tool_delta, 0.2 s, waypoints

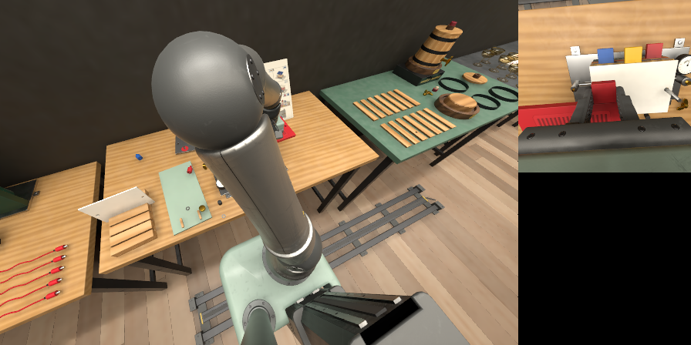R 26 506 458, 0 100 1, -91 0 -42, 33. Base. Camera 676, 0 83 56, 100 0 0

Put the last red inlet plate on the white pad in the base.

R516553501499500501488 B500500500
